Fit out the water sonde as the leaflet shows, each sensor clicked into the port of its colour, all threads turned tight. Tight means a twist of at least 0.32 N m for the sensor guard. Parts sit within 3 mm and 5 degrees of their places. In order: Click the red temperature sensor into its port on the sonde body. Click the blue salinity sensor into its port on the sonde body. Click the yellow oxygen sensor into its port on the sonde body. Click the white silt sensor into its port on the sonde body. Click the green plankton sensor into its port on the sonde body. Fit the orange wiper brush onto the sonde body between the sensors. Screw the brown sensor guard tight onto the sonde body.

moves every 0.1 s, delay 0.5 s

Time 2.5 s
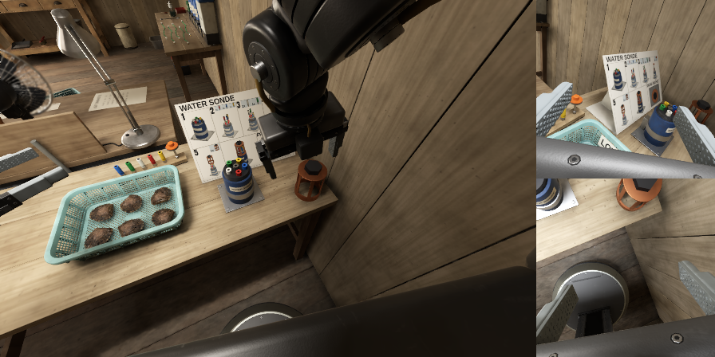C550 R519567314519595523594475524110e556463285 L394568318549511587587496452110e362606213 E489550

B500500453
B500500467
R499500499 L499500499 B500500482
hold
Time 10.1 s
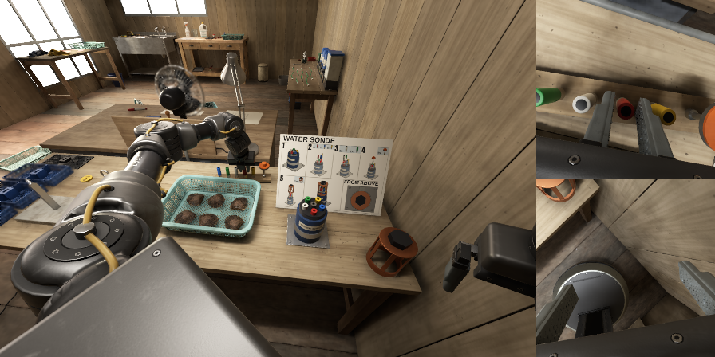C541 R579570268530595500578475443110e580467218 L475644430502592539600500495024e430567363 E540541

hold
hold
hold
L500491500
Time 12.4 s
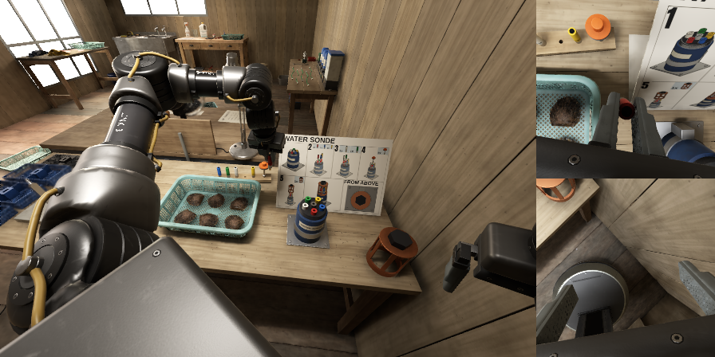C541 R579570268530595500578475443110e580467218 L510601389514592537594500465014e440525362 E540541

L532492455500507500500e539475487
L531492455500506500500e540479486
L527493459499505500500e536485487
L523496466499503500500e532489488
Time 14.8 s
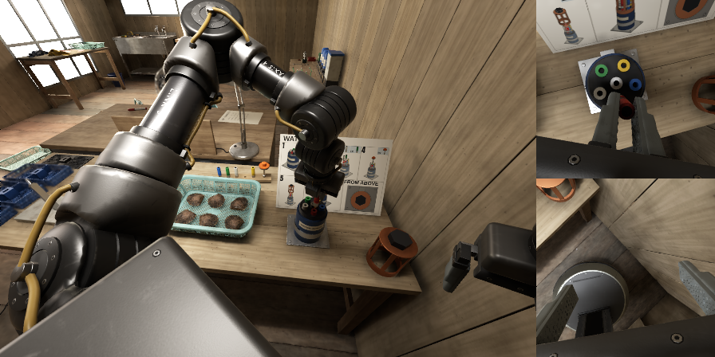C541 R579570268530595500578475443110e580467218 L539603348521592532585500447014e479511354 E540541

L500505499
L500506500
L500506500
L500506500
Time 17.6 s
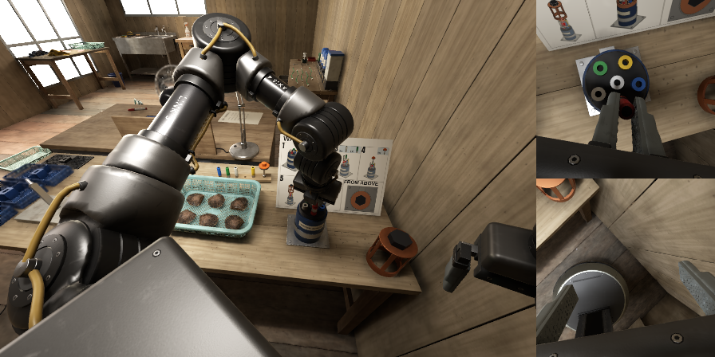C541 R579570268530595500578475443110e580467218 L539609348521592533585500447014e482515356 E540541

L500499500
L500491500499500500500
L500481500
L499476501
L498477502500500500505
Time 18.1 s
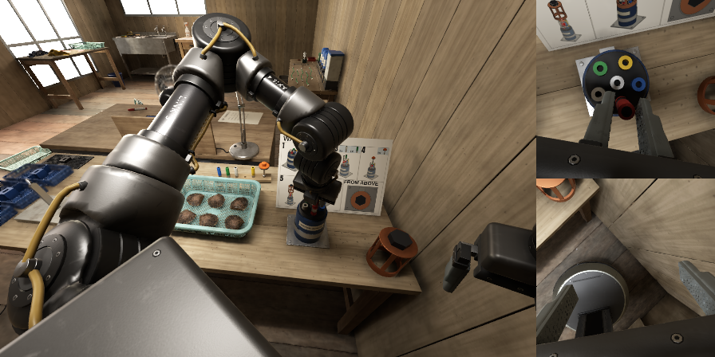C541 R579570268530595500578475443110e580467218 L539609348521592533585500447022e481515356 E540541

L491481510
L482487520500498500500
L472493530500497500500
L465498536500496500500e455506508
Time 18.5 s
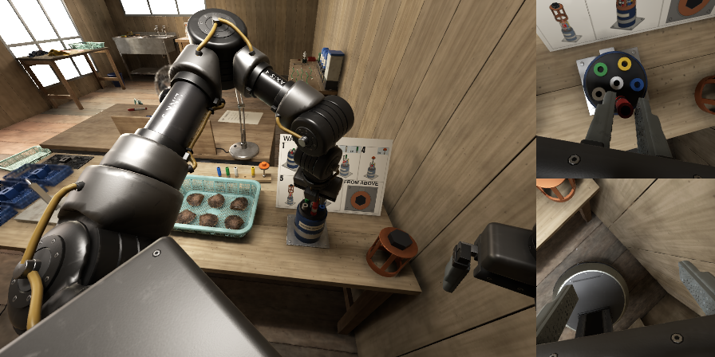C541 R579570268530595500578475443110e580467218 L539604348521592532585499447022e479512354 E540541

L461502539500494500500e453508507
L460504538500493500500
L459506538500493500500
L460507537500493500500
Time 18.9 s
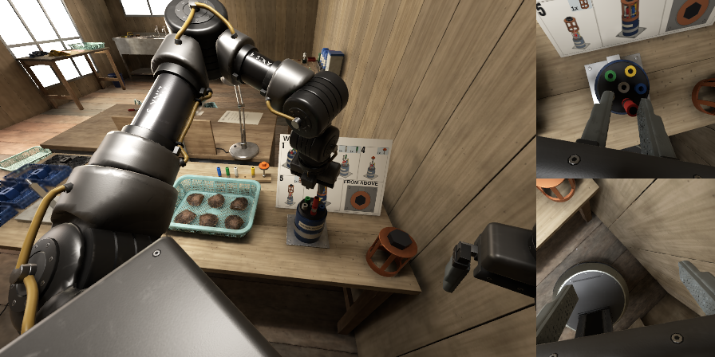C541 R579570268530595500578475443110e579467219 L534597354520592533586499448027e467510356 E540541

L458509537500492501500
L458510536500492501500e463516499
L458510535501492500500e464516497
L459510534501492500500e467517496
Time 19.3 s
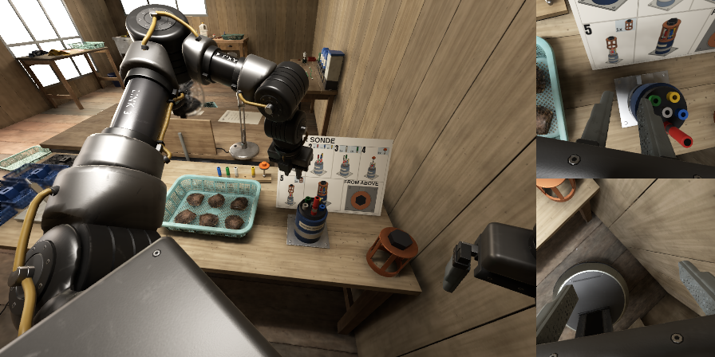C541 R579570268530595500578475443110e580467218 L518598370518592534590499456027e448515359 E540541

L457511534500491500500e470519496
L458512534500491501500e472516495
L458513534500492501500e476516495
L458513534501492500500e479516495
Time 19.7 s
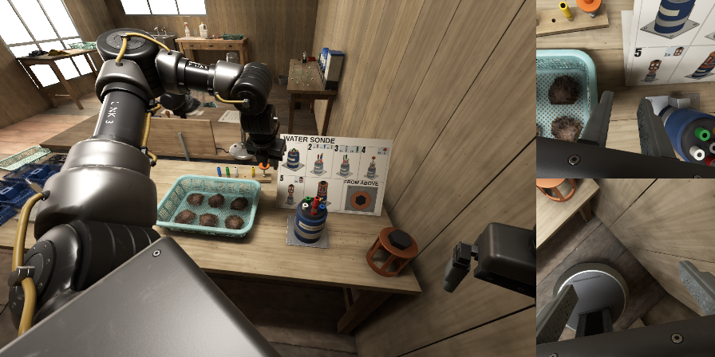C541 R579570268530595500578475443110e580467218 L501602385514593535594499466027e431523359 E540541

L458514533501492500500
L459515533501492500500
L459517533500493500500e487521498
L460519533500493500500e489520498
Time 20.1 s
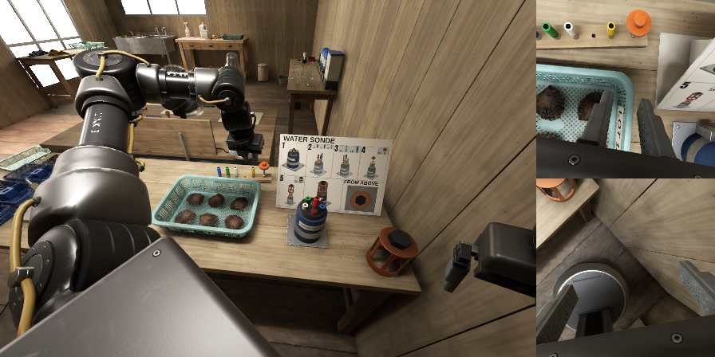C541 R579570268530595500578475443110e580467218 L483606399509593536597499477027e420530357 E540541

L461522532500493500500e494519500
L464525530501494501500e497519501
L471530524501496501500e501518503
L480532518501497500500e503515503
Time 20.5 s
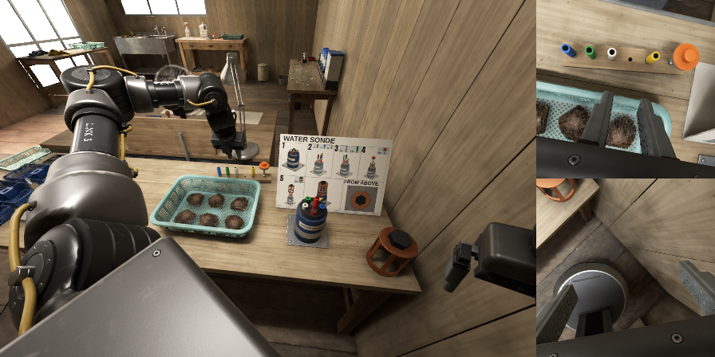C541 R579570268530595500578475443110e580467218 L465612414505593537599499489027e412537355 E540541

L490530511e504512503
L497524504501499500500e504509503
L500514500e502506502
L501505499
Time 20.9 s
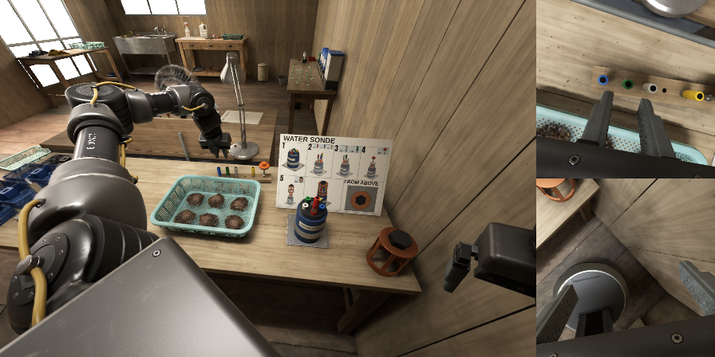C541 R579570268530595500578475443110e580467218 L448624427501593537600500498027e411545356 E540541

hold
hold
L500505499
L499510499
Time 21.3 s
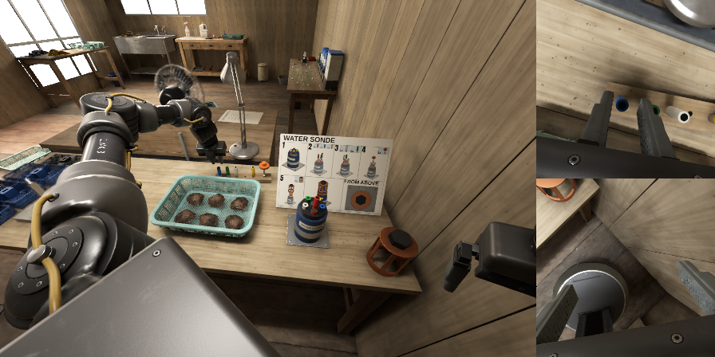C541 R579570268530595500578475443110e580467218 L445634430500593537600500500027e412549357 E540541

L499515499
L500516500
L500514500
L500511500500500500497
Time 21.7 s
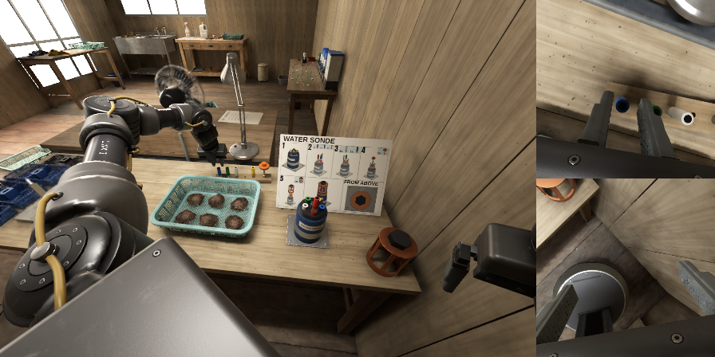C541 R579570268530595500578475443110e580467218 L445635430500593538600500500027e412550357 E540541

L500507499
L501503499
hold
hold
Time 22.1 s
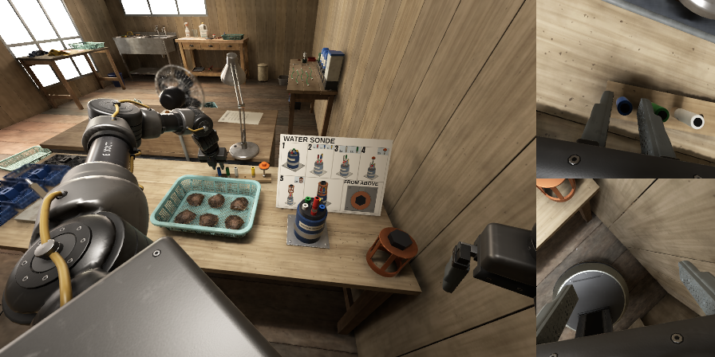C541 R579570268530595500578475443110e580467218 L445641430500593538600500500027e413552357 E540541

L500500500500500500476
hold
hold
hold
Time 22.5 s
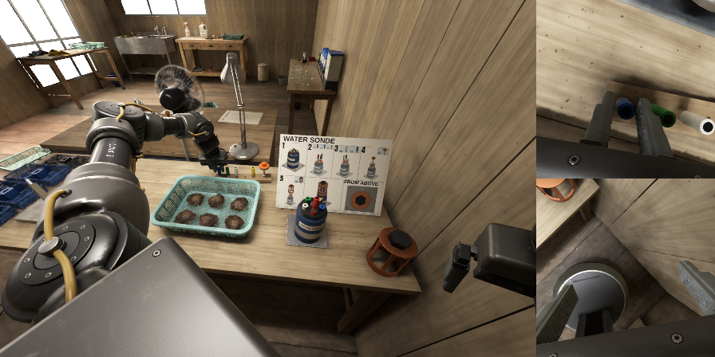C541 R579570268530595500578475443110e580467218 L445644430500593538600500500024e414553357 E540541

hold
hold
L500490500
L501478499
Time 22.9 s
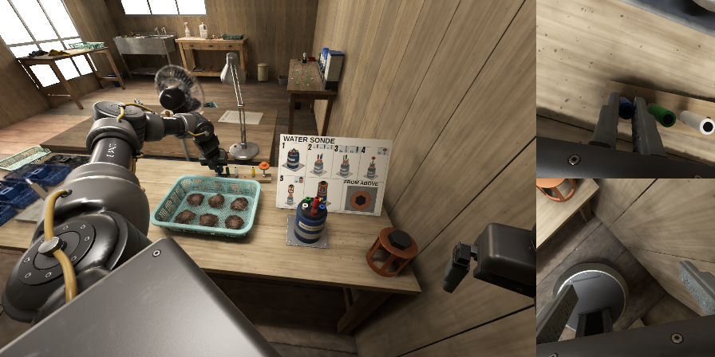C541 R579570268530595500578475443110e580467218 L445644430500593538600500500014e414553358 E540541

L503464498500501500500
L507455495500503500500
L515450490500505500500
L523452485500507500500
L532458479500509500500
L539466474500510500500e507483502
L544475471499510501500
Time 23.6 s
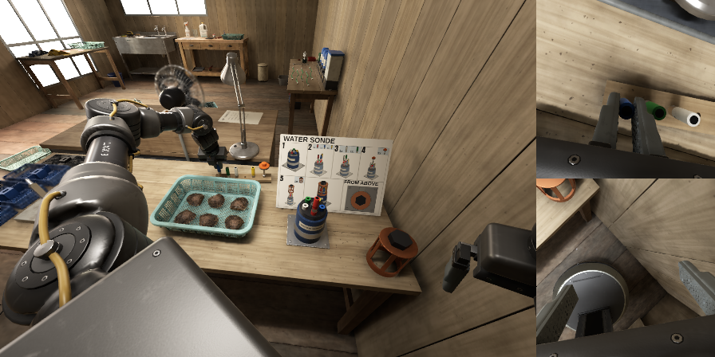C541 R579570268530595500578475443110e580467218 L446633429501593538600500499014e411548356 E540541

L547481468499511500500
L549487467499511500500
L548491466500512500500
L549494466500512500500e520488507
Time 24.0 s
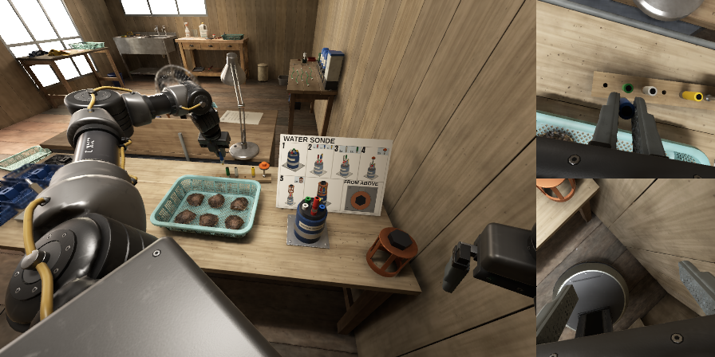C541 R579570268530595500578475443110e580467218 L456615422505592538599499488014e410542355 E540541

L549495465499513500500e525487508
L549496465499513500500e527488508
L549497464500513500500e529489508
L548497464500512500500e532486507
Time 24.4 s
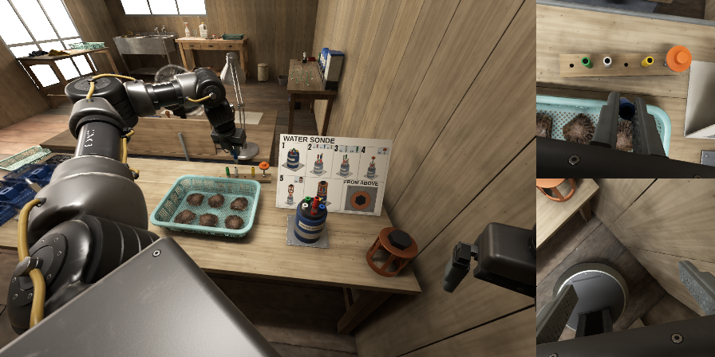C541 R579570268530595500578475443110e580467218 L475607409510592537596500473014e416538357 E540541

L547497464499512500500e536480505
L546496464499512500500e537481503
L546495463500512499500e539485502
L546494462500511499500
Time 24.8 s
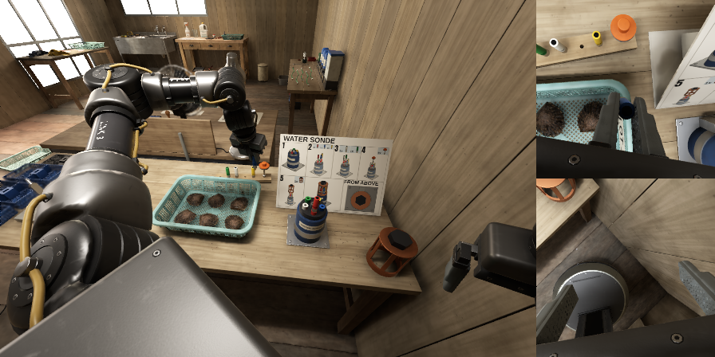C541 R579570268530595500578475443110e579467218 L498605393517592534589501454014e427532361 E540541

L545493462500510500500
L544492462499509500500
L543490463499509500500
L538489465500508500500e540484491
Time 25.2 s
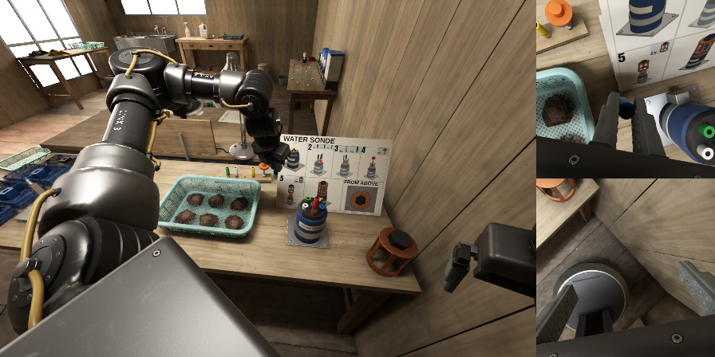C541 R579570268530595500578475443110e580467218 L517604378523592531580500439014e443525362 E540541

L533489468500506500500
L522495477
L513502487500502499500
L505512496500501499500
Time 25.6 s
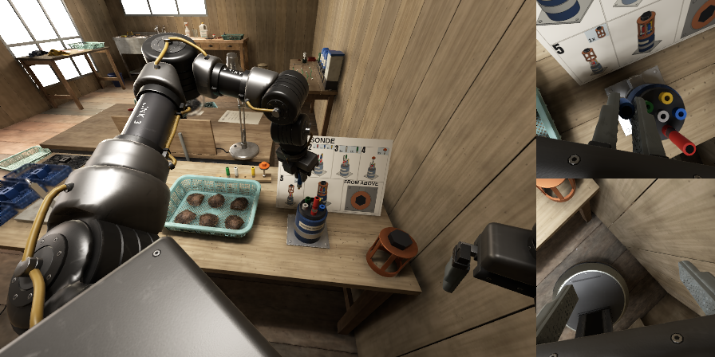C541 R579570268530595500578475443110e580467218 L534601364526593527572500430014e462520361 E540541

L501517499
L499513500
hold
hold
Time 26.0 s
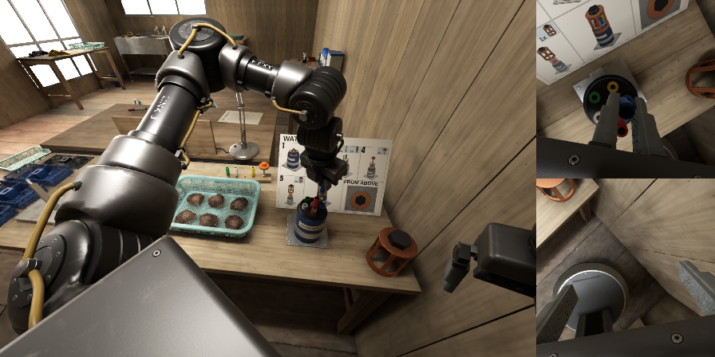C541 R579570268530595500578475443110e579467219 L546598353528592526566500425014e473517359 E540541

hold
hold
hold
hold
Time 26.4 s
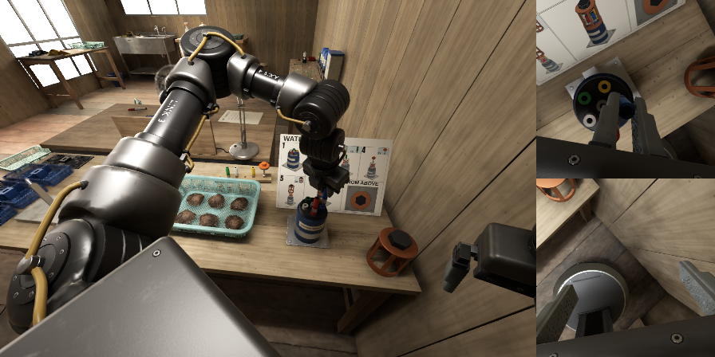C541 R579570268530595500578475443110e580467218 L546603352529592525566500425014e475520359 E540541

L500502500
L500504500
L500505500499500500500
L500505500
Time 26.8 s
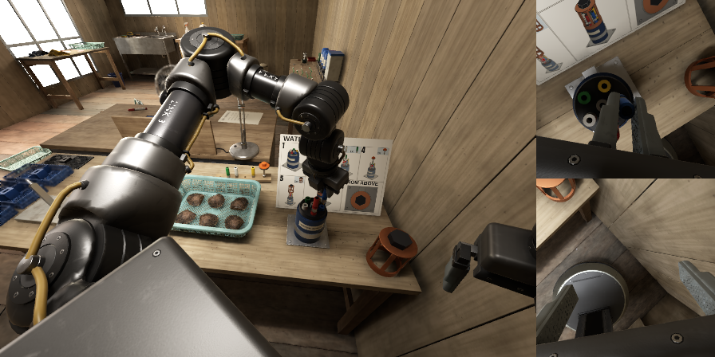C541 R579570268530595500578475443110e580467218 L546603352529592525566500425014e475520359 E540541

L500506500
L500506499
L500506499
L500506500
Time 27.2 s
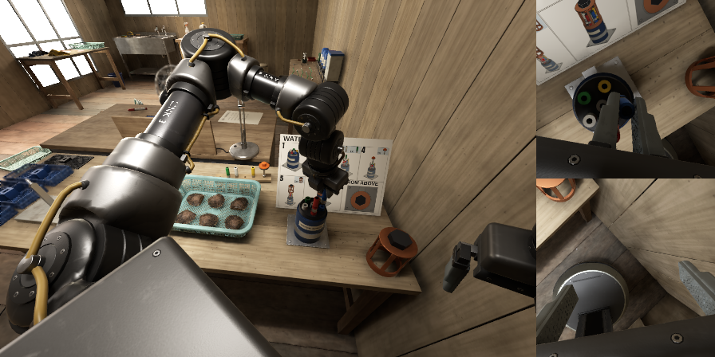C541 R579570268530595500578475443110e580467218 L546604352529592525566500425014e475521360 E540541

L500505500
L500505500
L500506500
L500507500
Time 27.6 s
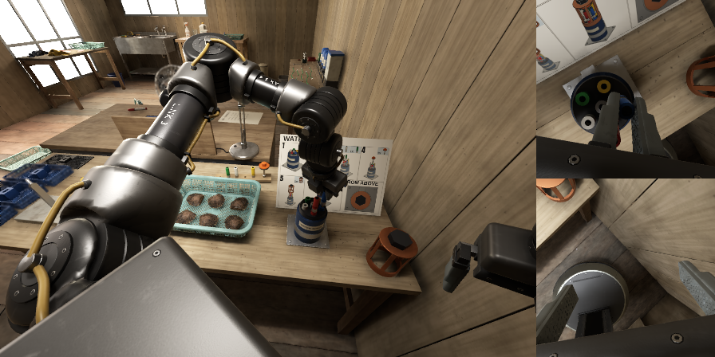C541 R579570268530595500578475443110e580467218 L546607352529593524566499425014e475523360 E540541

L500509500
L500512500
L500514500
L500516500
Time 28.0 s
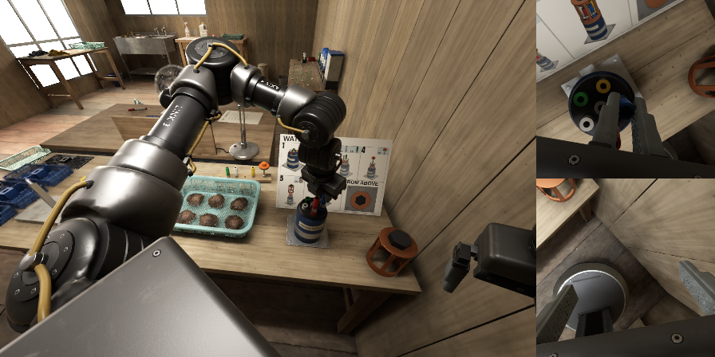C541 R579570268530595500578475443110e580467219 L546609352529592525566499425014e476524361 E540541

L500501501500500500500
hold
hold
hold
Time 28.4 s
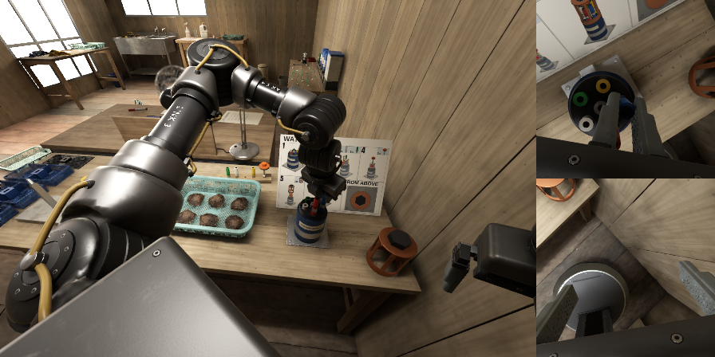C541 R579570268530595500578475443110e580467219 L547609353529592525566500425014e476524361 E540541

hold
hold
L500499500499500501500
L500498500
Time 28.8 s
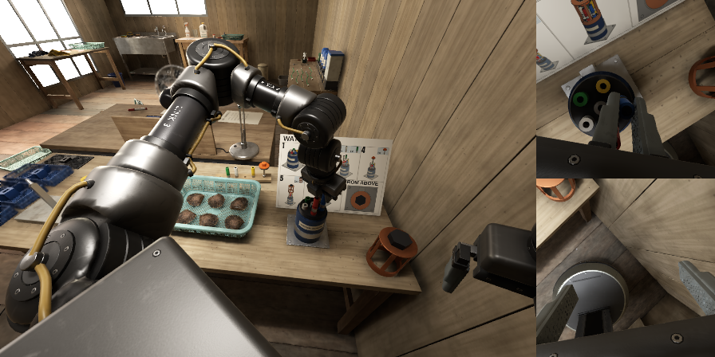C541 R579570268530595500578475443110e579467218 L546609352529592525566500425014e475524360 E540541

hold
hold
L500500500500500500500
hold
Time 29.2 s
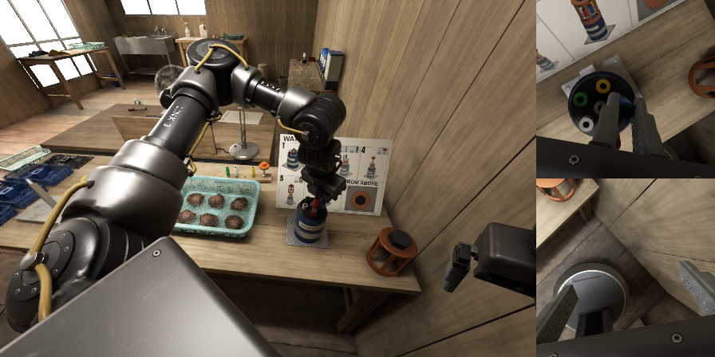C541 R579570268530595500578475443110e580467218 L546609352529592525566500425014e476524361 E540541

hold
hold
L500500500500500500510
L500500500500500500508
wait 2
L500496500
L500486500499500501500
